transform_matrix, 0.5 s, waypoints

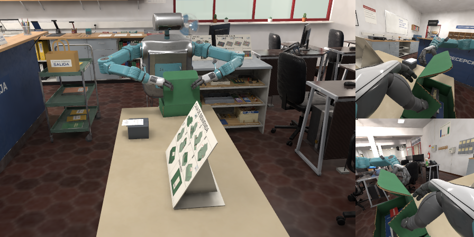R 509 -58 189, -50 58 -65, 70 71 10, 64, tips 15 7 125, 21 86 125, 4 86 125. L 501 131 190, -45 -62 -65, -75 66 -10, 64, tips 14 -7 124, 21 -86 126, 4 -85 125. Base. Camera 2245 -262 715, -91 14 -39, 16 99 0
right matrix: -0.518 0.696 -0.497 0.509 0.400 0.711 0.578 -0.058 0.756 0.100 -0.647 0.189; gripper: 0.064; thumb: 0.015 0.007 0.125; index: 0.021 0.086 0.125; middle: 0.004 0.086 0.125
left matrix: -0.486 -0.748 -0.451 0.501 -0.438 0.655 -0.616 0.131 0.756 -0.102 -0.646 0.190; gripper: 0.064; thumb: 0.014 -0.007 0.124; index: 0.021 -0.086 0.126; middle: 0.004 -0.085 0.125
base: 0.000 0.000 0.000

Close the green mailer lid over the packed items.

right matrix: -0.682 0.651 -0.334 0.483 0.393 0.711 0.584 -0.058 0.617 0.267 -0.740 0.179; gripper: 0.061; thumb: 0.016 0.010 0.125; index: 0.021 0.085 0.125; middle: 0.003 0.086 0.125
left matrix: -0.648 -0.707 -0.283 0.476 -0.448 0.654 -0.609 0.130 0.616 -0.268 -0.741 0.179; gripper: 0.060; thumb: 0.017 -0.010 0.124; index: 0.021 -0.085 0.125
